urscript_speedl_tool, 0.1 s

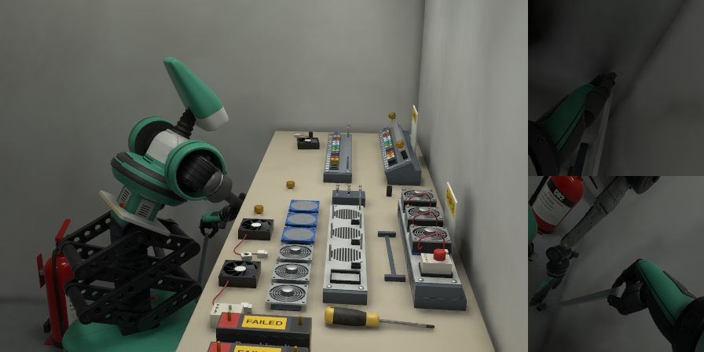R -248 1095 2565, -20 92 35, -90 -31 30, 4, tips 15 33 124, 16 60 125, 7 45 63, -10 43 56, -22 42 51. L -334 1408 2610, 57 34 75, 11 -93 34, 28, tips 55 -104 74, 27 -143 97, 4 -150 107, -17 -145 98, -40 -123 85. Base. Camera 1509, 0 31 95, 100 1 0

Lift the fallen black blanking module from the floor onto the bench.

speedl(in_tool([-0.003, 0.003, -0.009, 0.11, 0.02, 0.17]), a=5) # right
rq_move(255) # right
set_thumb([0.000, 0.000, 0.000]) # right
set_index([0.000, 0.000, 0.000]) # right
set_middle([0.000, 0.000, 0.000]) # right
set_ring([0.000, 0.000, 0.000]) # right
set_little([0.000, 0.000, 0.000]) # right
speedl(in_tool([-0.005, 0.016, 0.001, 0.00, 0.00, 0.00]), a=5) # left
rq_move(182) # left
set_thumb([0.000, 0.000, 0.000]) # left
set_index([0.000, 0.000, 0.000]) # left
set_middle([-0.003, -0.037, -0.035]) # left
set_ring([0.000, 0.000, 0.000]) # left
set_little([0.000, 0.000, 0.000]) # left
set_base([0.000, 0.000, 0.00])
